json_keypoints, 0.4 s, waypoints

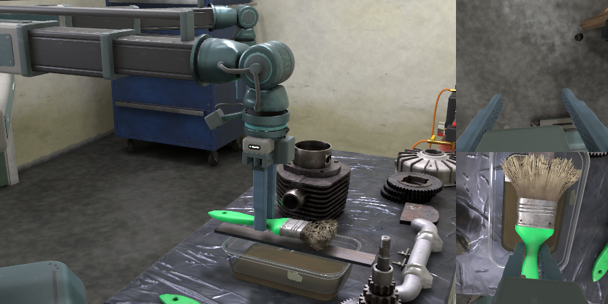R 532 -651 87, -1 0 -100, -70 -71 1, 20. L 793 170 87, 0 0 -100, 0 -100 0, 80. Camera 229 -1404 455, 29 91 -31, 95 -31 -1
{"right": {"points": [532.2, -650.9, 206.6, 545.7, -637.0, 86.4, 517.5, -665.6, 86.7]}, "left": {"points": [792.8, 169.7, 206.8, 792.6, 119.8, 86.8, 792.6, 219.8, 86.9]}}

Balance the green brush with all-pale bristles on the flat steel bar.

{"right": {"points": [532.2, -650.1, 201.1, 538.6, -643.5, 81.1, 524.6, -657.7, 81.2]}, "left": {"points": [792.3, 169.6, 201.6, 792.1, 119.7, 81.6, 792.1, 219.7, 81.7]}}
